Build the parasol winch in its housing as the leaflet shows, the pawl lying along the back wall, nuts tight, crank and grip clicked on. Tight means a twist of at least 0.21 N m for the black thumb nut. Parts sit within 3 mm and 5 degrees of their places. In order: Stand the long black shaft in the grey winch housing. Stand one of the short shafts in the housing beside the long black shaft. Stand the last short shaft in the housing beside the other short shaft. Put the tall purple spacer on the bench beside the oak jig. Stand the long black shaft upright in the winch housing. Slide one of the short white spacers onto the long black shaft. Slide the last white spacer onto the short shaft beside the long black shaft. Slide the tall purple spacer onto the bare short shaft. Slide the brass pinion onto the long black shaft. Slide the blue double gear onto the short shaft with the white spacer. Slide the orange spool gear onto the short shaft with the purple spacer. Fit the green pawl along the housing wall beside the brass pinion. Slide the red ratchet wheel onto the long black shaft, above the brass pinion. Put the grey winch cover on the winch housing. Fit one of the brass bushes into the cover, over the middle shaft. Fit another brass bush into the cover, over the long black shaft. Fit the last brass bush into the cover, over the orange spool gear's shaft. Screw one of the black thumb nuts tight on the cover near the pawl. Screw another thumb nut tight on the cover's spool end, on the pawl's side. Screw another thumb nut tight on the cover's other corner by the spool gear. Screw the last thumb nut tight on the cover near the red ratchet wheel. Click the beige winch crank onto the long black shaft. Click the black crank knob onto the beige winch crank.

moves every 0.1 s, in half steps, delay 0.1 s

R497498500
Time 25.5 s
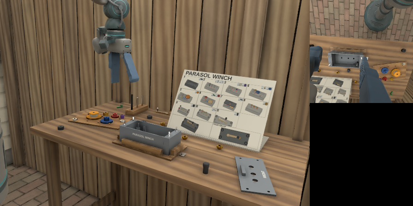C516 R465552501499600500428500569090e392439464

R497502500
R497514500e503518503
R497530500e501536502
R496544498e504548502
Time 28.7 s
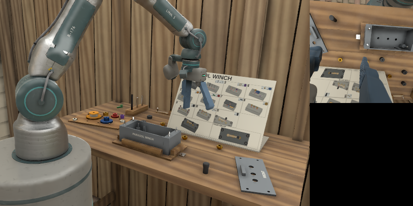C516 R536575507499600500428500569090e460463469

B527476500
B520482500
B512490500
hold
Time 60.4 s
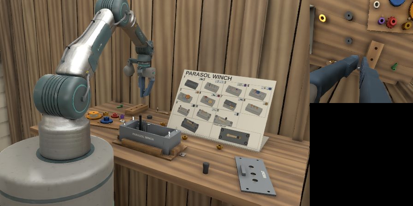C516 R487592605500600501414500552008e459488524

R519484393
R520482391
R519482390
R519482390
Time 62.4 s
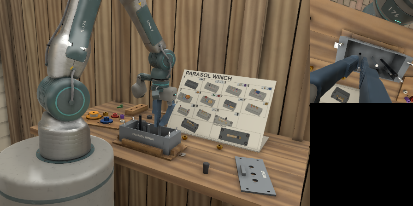C516 R506594503499600500414499552008e458455467

hold
hold
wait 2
R497498500
R497498503
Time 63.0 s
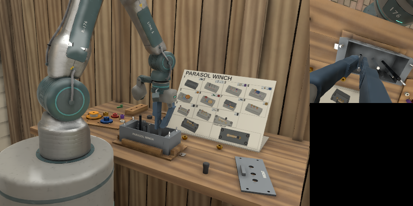C516 R506595502500600500414500552008e460455468

hold
hold
hold
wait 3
R497506500
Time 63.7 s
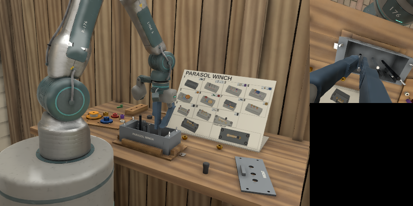C516 R506595503500600500414500552008e460455468

R497514500
R497516500
R497514500
R499512498
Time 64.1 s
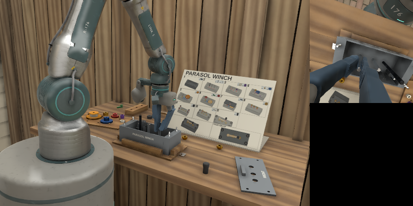C516 R506599503499600500414499552008e461456470

R499508498
R499504498
hold
hold
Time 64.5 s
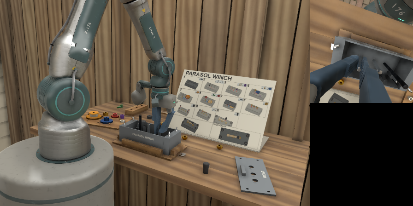C516 R506601503499600500414500552008e463457471

hold
R497504500
R497510500
R499512498
R499510498500500500510
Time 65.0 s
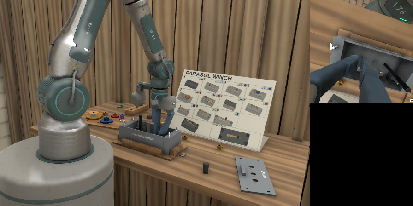C516 R506602503500600500414500552008e464457472

hold
hold
hold
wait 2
R497482500
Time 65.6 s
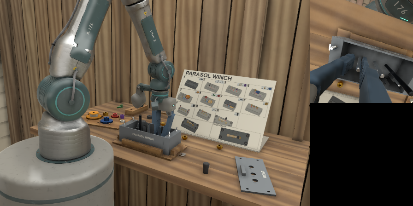C516 R506603503499600500414500552018e465458472

R496460501
R494436505
R490424513500500500511
R475442536501498502500
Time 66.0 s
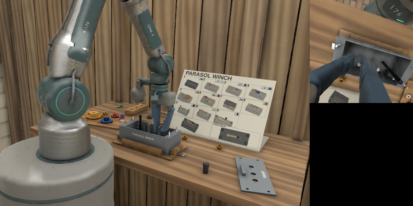C516 R505596503500600500414500552018e459455468

R458474559503494503500
R449502580502492506500
R442518590503492507500
R437524594503492507500
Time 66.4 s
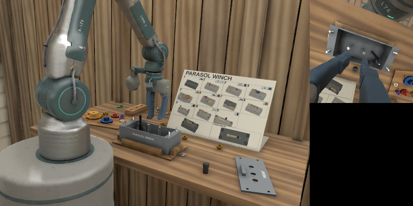C516 R498589515498600501413498549029e454454469

R436522595505490506500
R436522595506490508500
R436524593506488511500
R436524593507486512500
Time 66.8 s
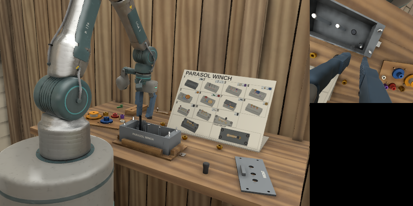C516 R485594535494600503410493543029e455458481

R436522593507484512500
R436522593506484513500
R435522591507482515500
R440520582507482515500
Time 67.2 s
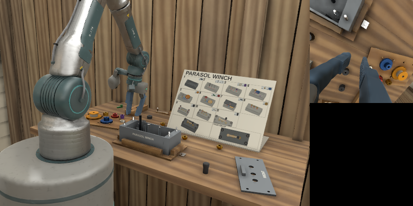C516 R472599555485599504407485532029e455464495

R448516570506486513500
R463512550505490509500
R477506529503492507500
R489502512
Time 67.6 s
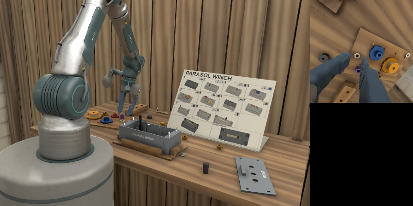C516 R461603571477597505405476521029e454470506

R497500503
hold
hold
hold
hold
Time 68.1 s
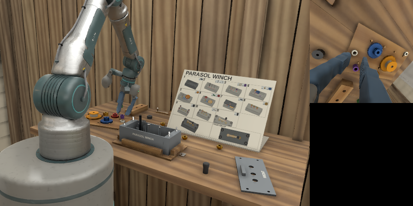C516 R459604572474597505405474519029e454471508

hold
R502496496
hold
hold
R500498497
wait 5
R499506493500494500500
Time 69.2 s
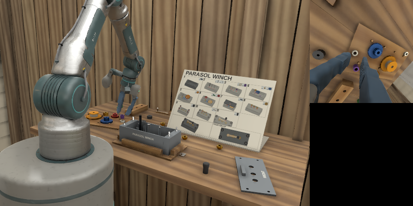C516 R460604572474597505405474519029e455471508

R498516488500486500500
R499526486502478499500
R499532486502476499500
R498536488500484500500
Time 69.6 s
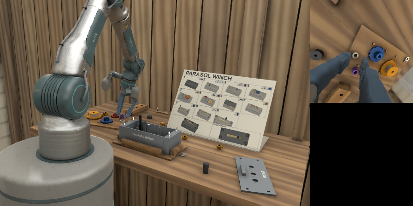C516 R459607571474597503404474510029e455473509

R501532494
R500522497500498500500
R499512496
R497512497500500500487
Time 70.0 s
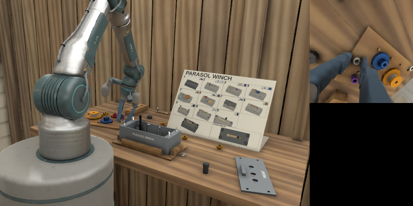C516 R460613569474597501403474503028e456476513

hold
hold
hold
hold
